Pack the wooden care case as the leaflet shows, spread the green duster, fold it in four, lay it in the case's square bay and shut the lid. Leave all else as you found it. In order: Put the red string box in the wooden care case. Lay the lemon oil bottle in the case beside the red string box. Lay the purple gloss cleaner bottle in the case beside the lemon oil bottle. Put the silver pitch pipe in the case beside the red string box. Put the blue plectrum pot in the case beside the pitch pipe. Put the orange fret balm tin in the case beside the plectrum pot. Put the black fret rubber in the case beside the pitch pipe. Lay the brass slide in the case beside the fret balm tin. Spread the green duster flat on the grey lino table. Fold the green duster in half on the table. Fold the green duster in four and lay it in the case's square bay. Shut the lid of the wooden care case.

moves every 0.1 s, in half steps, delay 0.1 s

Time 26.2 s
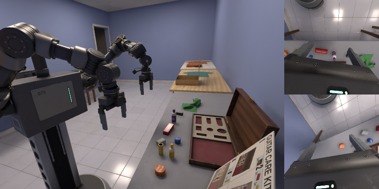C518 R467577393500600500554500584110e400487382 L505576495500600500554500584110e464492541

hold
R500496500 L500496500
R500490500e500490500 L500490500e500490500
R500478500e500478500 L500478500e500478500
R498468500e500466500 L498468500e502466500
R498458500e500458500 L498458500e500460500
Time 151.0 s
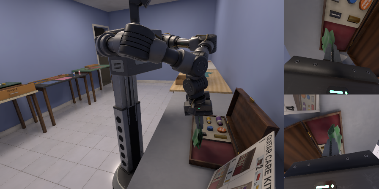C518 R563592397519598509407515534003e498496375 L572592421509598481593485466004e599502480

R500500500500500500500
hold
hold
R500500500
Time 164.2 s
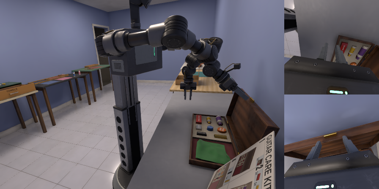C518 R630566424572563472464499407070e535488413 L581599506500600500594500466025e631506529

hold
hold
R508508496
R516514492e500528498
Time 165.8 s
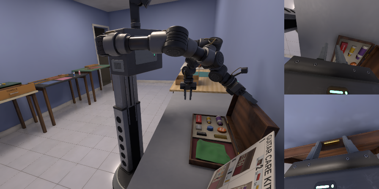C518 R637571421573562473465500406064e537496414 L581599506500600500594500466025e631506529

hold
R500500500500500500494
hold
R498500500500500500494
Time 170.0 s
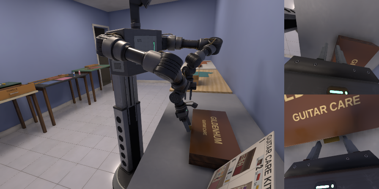C518 R566623447533594488466500406070e528521407 L581599506500600500594500466025e631506529

hold
hold
R496492502
R492480502
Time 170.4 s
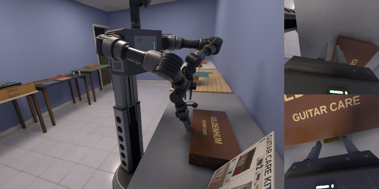C518 R566623447532594488466500406070e528521407 L581599506500600500594500466025e631506529

R484460504
R480440506
R478420508
R482406508e516422496
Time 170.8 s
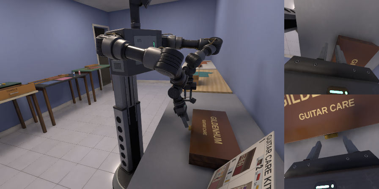C518 R563612448533594488466500406070e529514405 L581599506500600500594500466025e631506529

R484400506
R486402506
R488424504
R492448502
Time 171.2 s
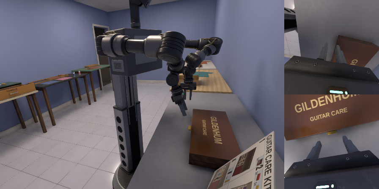C518 R560594449533594488466500406070e531499405 L581599506500600500594500466025e631506529

R496474500
hold
hold
hold
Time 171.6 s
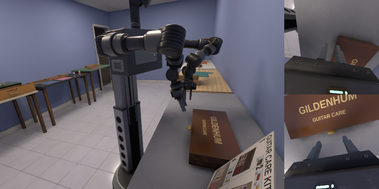C518 R560591449533594488466500406070e531496405 L581599506500600500594500466025e631506529

hold
hold
hold
hold
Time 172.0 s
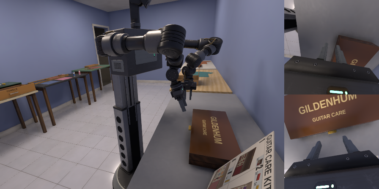C518 R560591449532594488466500406070e531496405 L581599506500600500594500466025e631506529

hold
hold
hold
hold
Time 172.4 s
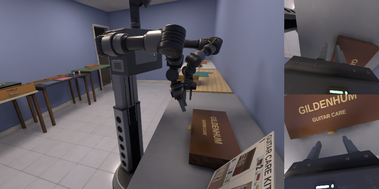C518 R560591449532594488466500406070e531496405 L581599506500600500594500466025e631506529

done
